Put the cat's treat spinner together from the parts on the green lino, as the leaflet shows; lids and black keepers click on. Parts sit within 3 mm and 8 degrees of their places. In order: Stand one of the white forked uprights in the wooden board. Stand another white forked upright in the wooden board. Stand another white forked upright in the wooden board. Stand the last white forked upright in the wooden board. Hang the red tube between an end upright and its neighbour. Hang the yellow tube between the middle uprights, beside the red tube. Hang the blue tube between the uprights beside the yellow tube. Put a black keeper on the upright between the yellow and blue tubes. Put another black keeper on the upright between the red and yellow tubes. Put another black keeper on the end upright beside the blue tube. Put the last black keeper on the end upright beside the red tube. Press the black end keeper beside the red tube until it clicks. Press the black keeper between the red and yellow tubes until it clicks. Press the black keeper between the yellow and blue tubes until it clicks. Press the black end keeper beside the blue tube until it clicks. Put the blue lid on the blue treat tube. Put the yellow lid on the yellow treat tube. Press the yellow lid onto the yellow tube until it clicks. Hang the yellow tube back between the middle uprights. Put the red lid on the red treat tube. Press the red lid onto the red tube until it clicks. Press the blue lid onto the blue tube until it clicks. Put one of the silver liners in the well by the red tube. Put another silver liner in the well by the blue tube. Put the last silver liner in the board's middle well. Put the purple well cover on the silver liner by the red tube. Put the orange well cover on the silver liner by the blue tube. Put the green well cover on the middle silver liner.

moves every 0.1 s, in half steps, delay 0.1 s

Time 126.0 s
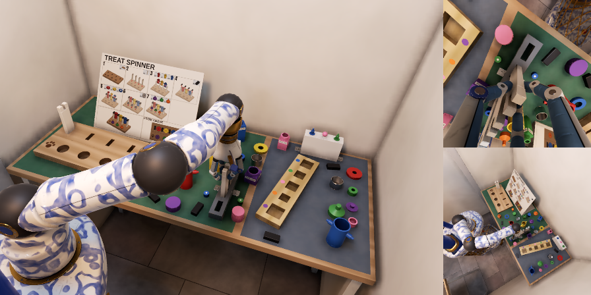C541 R516687425500600500405500531010t500483646i508508644m492508643e482608353

Rt500527484i482483485m518483485
Rt500526485i483482485m517482486
Rt500525485i483481485m516482486
hold
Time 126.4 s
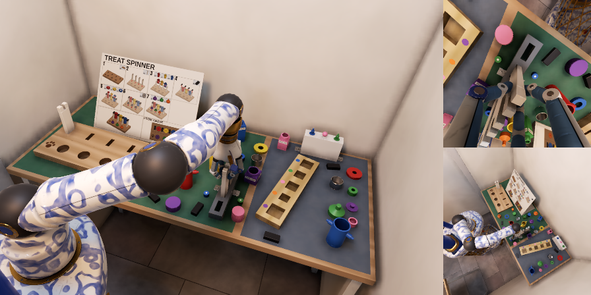C541 R516687425500600500405500531007t500484646i506507643m494507643e482608353

Ri484481484m516481485
R500490500
R500474500t500526484i485480484m515481485
R496446501
R490418502t500527484i485480485m514480486
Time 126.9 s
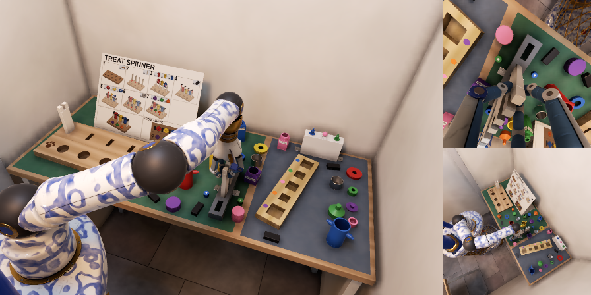C541 R516683425500600500405500531007t500483646i506507643m494507643e480605353

R471402509
R442404518502500500500t500527483i486480485m513480486
R411424528t500526485i478484481m521484481
R390454532
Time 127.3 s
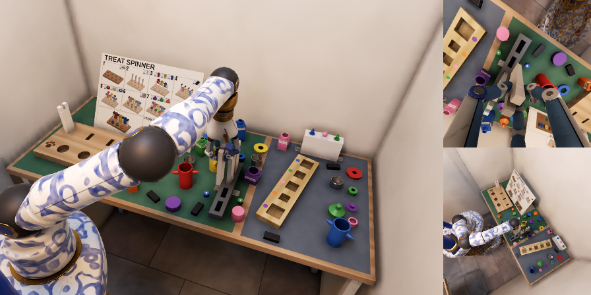C541 R508664428501600501405500532007t500483646i506507643m494507643e474595353

R378480536502502500500
R375496538
R375502542502502502500
R376504546502502502500
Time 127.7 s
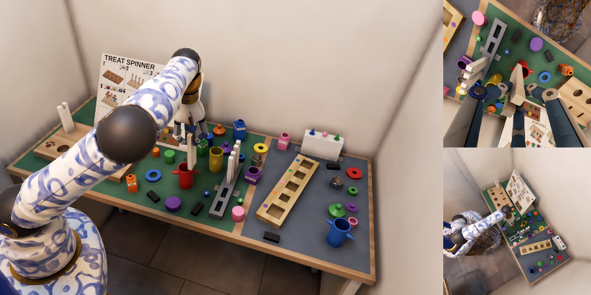C541 R486660434502600502405501532007t500483646i506507643m495507643e468589354

R377506550504502501500
R378510554
R382512557504500501500
R385514563504500499500
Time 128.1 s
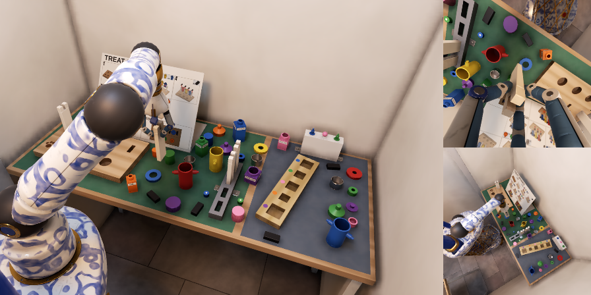C541 R461661445502600504406501533007t500483646i506507643m495507643e463583363

R386514567504502499500
R391516570504502501500
R393518572504502501500
R393518574504500501500
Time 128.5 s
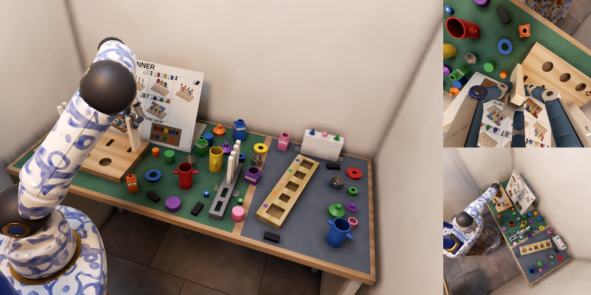C541 R438664458504600506406501534007t500483646i506507643m495507643e457582379

R394518576504500499500
R397518575
R413526562
R441540543504500501500
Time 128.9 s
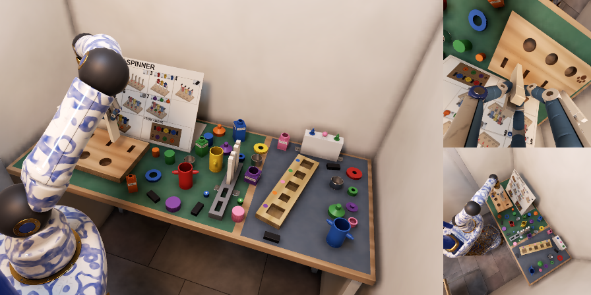C541 R414669476504600507406502535007t500483646i506507643m495507643e446587403

R470540524
R491524508
hold
R502500500
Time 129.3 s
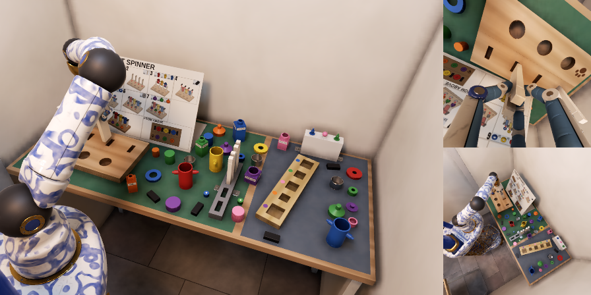C541 R408675480504600509406501535007t500483646i506507643m495507643e445590407

R500500500
hold
hold
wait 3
R505506503499502496500
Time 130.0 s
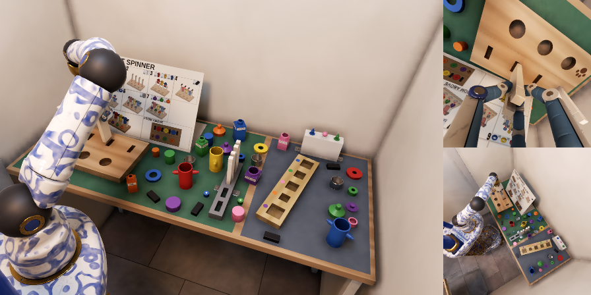C541 R408676480504600509406500535007t500483646i506507643m495507643e445590407

R510514508499502494500
R507516507
R503514504
R502510500
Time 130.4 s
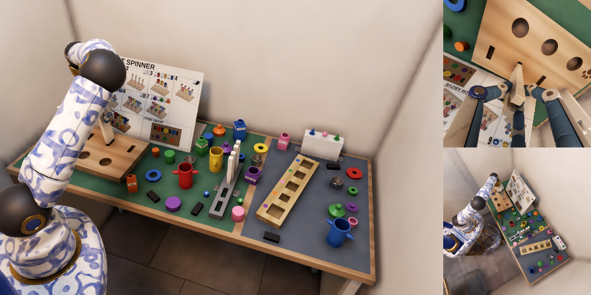C541 R409679481506599508407503535007t500483646i506507643m495507643e445592409

R500510500
R500508498
R497506496
R500502498496500501500
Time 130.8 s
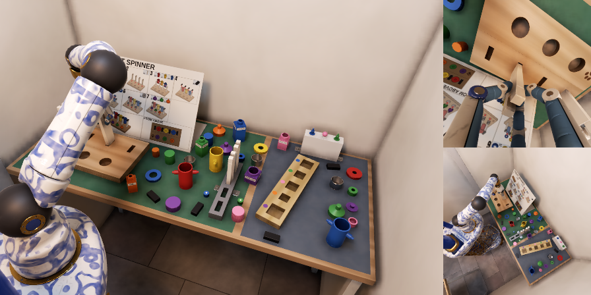C541 R409680481506599508407503535007t500483646i506507643m495507643e445592410

R503502504492500503500
R503506508490500504500
R504512510490500504500
R501518508
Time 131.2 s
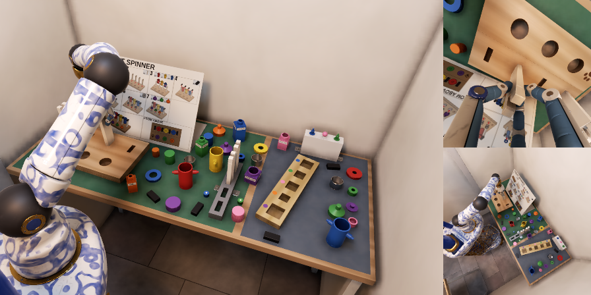C541 R410682482504600502406503535007t500483646i506507643m495507643e445596413

R501524506496500501500
R503516504
R502506502498500500500
hold
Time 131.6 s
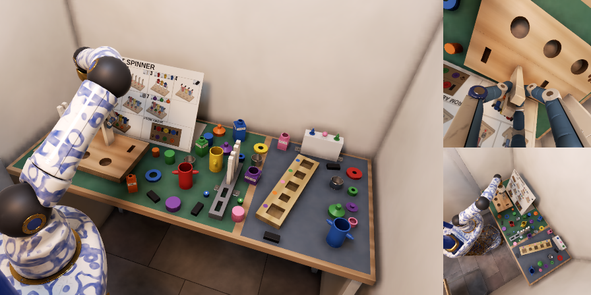C541 R410685483504600500406503535007t500483646i506507643m495507643e445598415

hold
Rt500520490i483487487m516487487
Rt500507497i494495496m506495496
Rt500499500i501500500m499500500
Rt500499500i501501500m499501500
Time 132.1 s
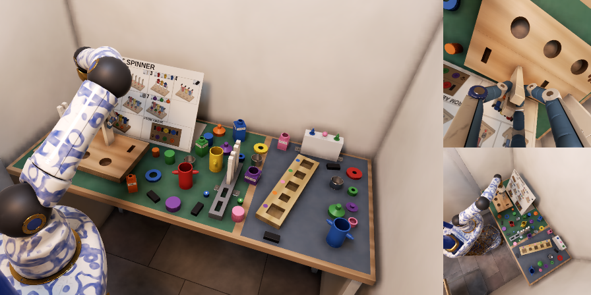C541 R410685483504600500406503535009t500483646i506508643m494508643e445598415

Rt500499500i501501500m499501500
Rt500499500i502501500m498501500
Rt500496500i506502501m494502501
Rt500495500i509502502m491502502
Ri510502503m490502503
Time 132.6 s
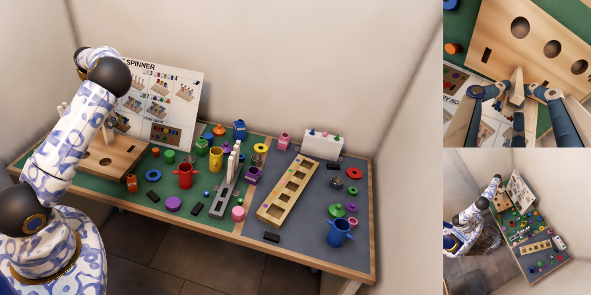C541 R410685483504600500406503535017t500479647i510510644m490510644e445598415

Rt500499500
Rt500501500i505501501m495501501
Rm497500501
hold
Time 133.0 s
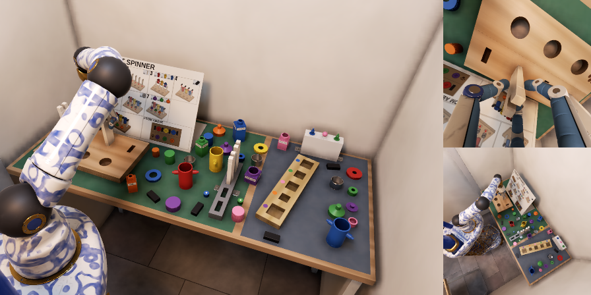C541 R410685483504600500406503535029t500477647i519511646m482511646e445598415

hold
R500486500t500496500i504502500m496502500
R500472500
R500448498
R506434497
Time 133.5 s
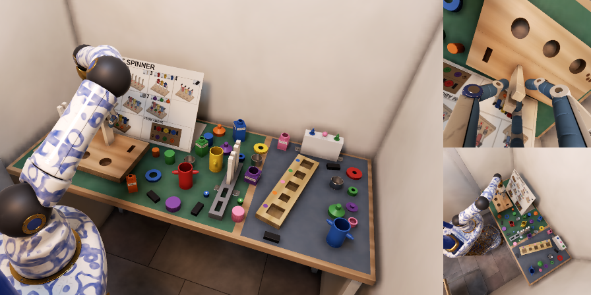C541 R410683483504600500406503535035t500474647i522513646m478512647e445597414

R536436486
R572450473e527468446
R601472462
R614490457
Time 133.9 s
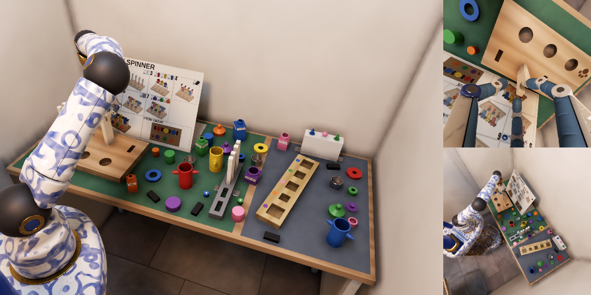C541 R420669479503600501406503535038t500473647i523514646m477513647e450590403

R618500457500498502500
R618500457
R618500457498498500500
R618500457
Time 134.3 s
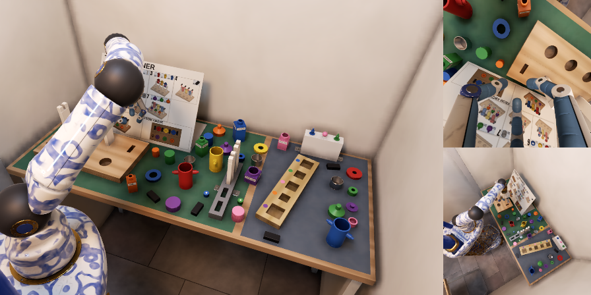C541 R441669471502600501406501534038t500473647i523514646m477513647e458589393

R618500457
R618500457500500500500
R618500457500498500500
R618500457e527514459
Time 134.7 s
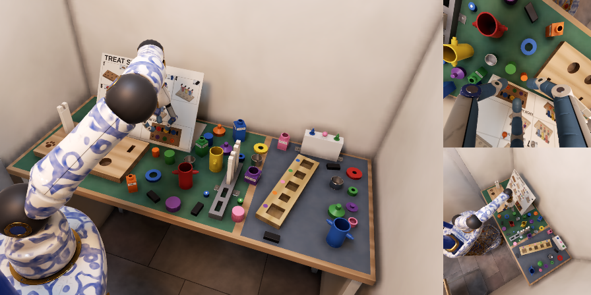C541 R466669461501600501406501534038t500473647i523513646m477513647e466591381

R618498457500498500500e524516465
R616498457e525520469
R618500455e526526475
R618500457500500500500e525528481
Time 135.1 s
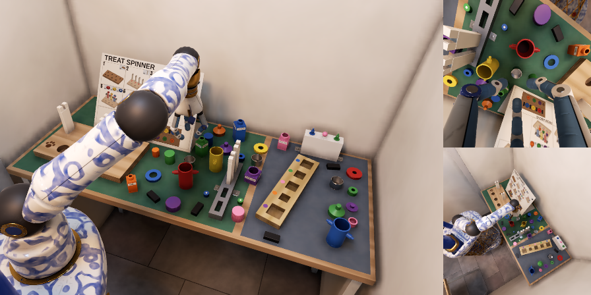C541 R493669451500600501405500532038t500473647i523513646m477513647e473597372

R614500457
R609500461
R588508468500498498500
R559516479
